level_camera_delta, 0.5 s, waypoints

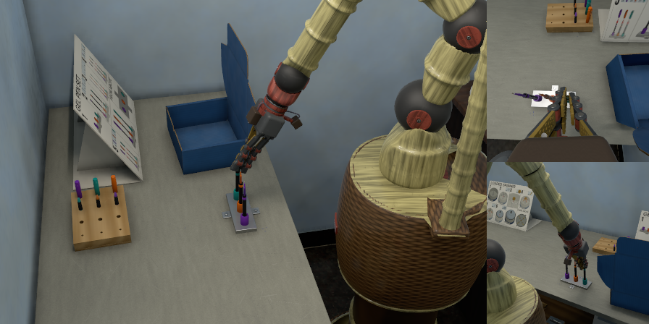R -9 1065 1366, -46 88 -12, -26 -1 97, 4. Base. Camera 1193, 0 61 79, 100 0 0

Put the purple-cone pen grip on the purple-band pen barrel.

R500500500500500500518
